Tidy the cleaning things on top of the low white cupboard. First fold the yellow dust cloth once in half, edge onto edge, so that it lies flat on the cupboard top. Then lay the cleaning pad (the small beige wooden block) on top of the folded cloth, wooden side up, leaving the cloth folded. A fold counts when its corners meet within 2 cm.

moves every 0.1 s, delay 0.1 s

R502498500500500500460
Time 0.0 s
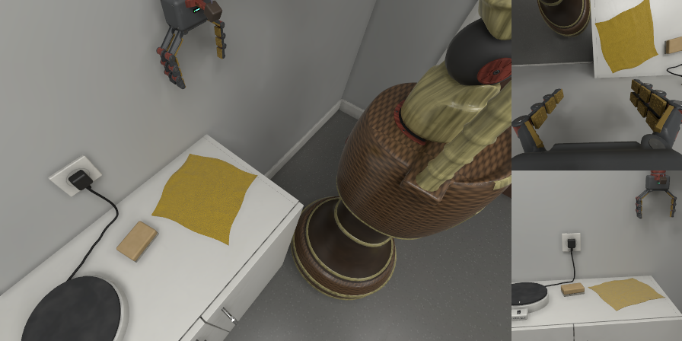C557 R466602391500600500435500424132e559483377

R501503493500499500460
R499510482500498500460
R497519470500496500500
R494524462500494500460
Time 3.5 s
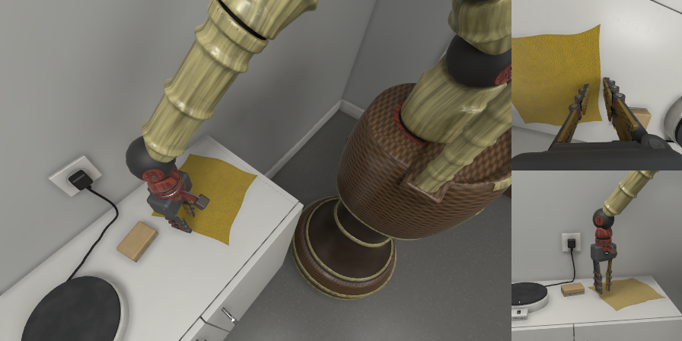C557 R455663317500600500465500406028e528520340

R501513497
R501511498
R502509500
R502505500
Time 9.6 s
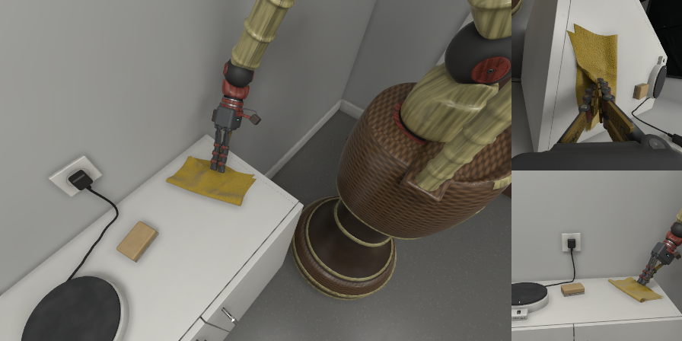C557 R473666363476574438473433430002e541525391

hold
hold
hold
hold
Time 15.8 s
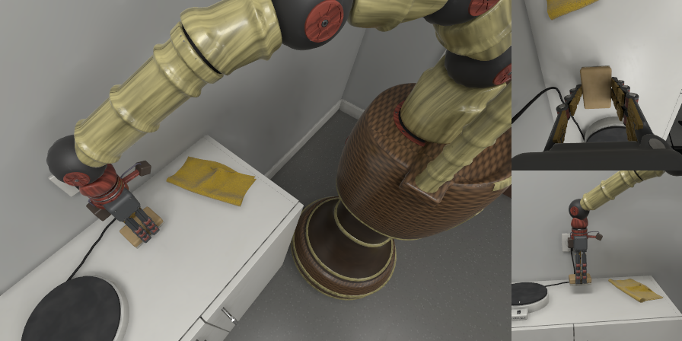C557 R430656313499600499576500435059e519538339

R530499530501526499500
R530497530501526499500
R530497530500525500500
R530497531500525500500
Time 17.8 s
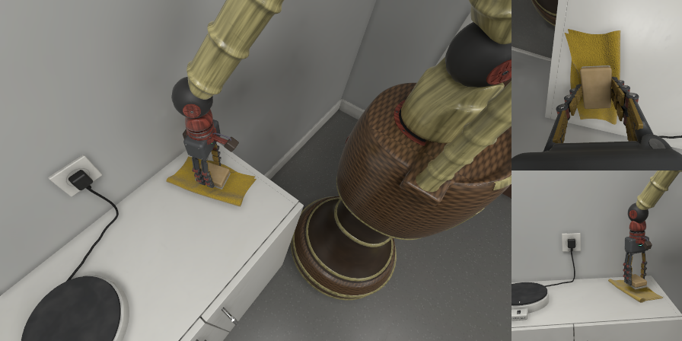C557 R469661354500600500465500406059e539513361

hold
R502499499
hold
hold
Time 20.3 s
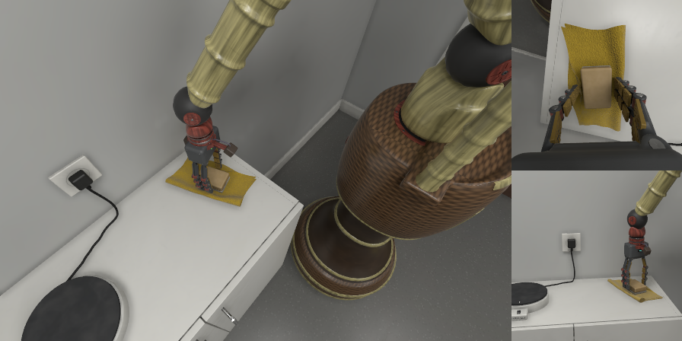C557 R468667355500600500465500406075e536517361

R502467500
R500451500500500501500
R502446500
R501445500
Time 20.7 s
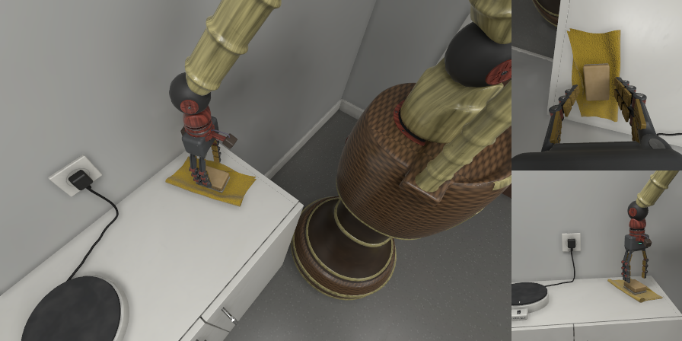C557 R468656355500600500465500406075e541510361

R501449500
R501459500
R500470500
R501484500
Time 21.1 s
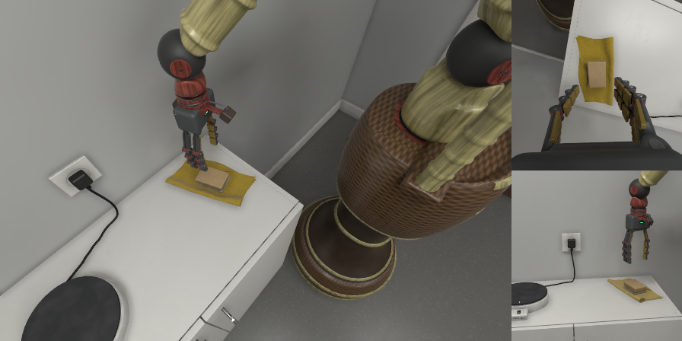C557 R468635355499600500465500406075e549499362

R501493500
hold
hold
hold
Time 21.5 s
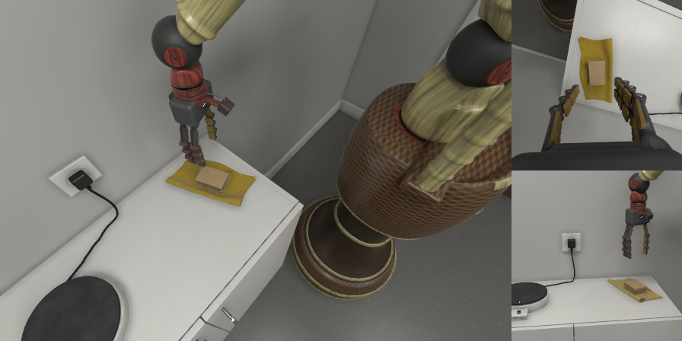C557 R468632355500600500465500406075e551497362

hold
hold
hold
hold
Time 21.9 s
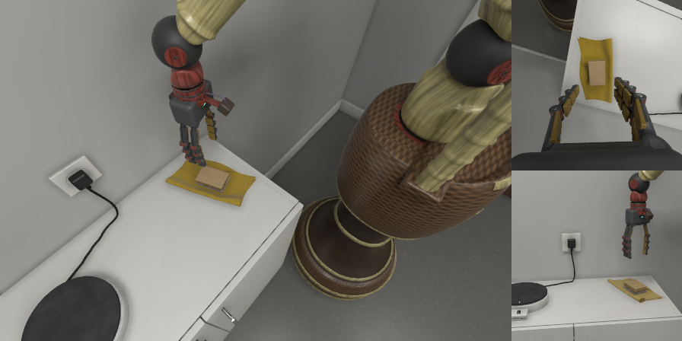C557 R468632355500600500465500406075e551497362

hold
hold
hold
hold
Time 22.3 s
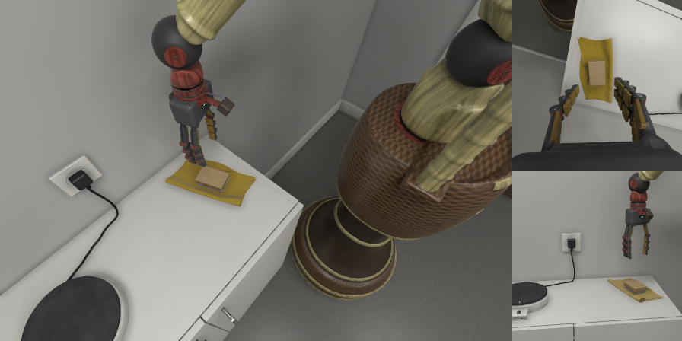C557 R468632355500600500465500406075e551497362

done
